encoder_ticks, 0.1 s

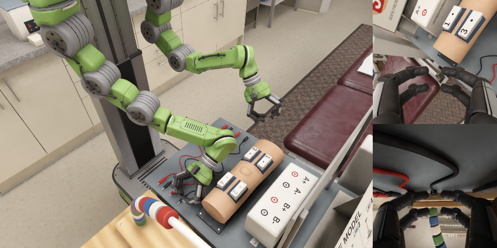R joints -26 22 20 37 5 -140 82, 502 -189 760, -8 -83 -55, 100 -10 0, 20, tips 18 -18 130, 18 18 131, -18 18 131, -18 -18 131. L joints 3 -29 72 72 31 -96 56, 577 219 901, 57 0 -82, -71 -50 -50, 21, tips 18 19 131, 18 -19 131, -18 -18 131, -18 18 131. Torso joints 668. Base. Camera 870 -448 1566, -54 47 -70, 71 70 -7
1750,2295,2271,2469,2104,461,2982,20,18,-18,130,18,18,131,-18,18,131,-18,-18,131,2088,1721,2868,2867,2405,954,2682,21,18,19,131,18,-19,131,-18,-18,131,-18,18,131,668,0,0,2048

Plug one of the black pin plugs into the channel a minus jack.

1750,2284,2273,2477,2098,466,2980,11,18,-14,131,18,14,131,-18,14,130,-18,-14,130,2088,1721,2869,2867,2406,953,2683,22,18,20,130,18,-19,131,-18,-19,131,-18,19,131,668,0,0,2048
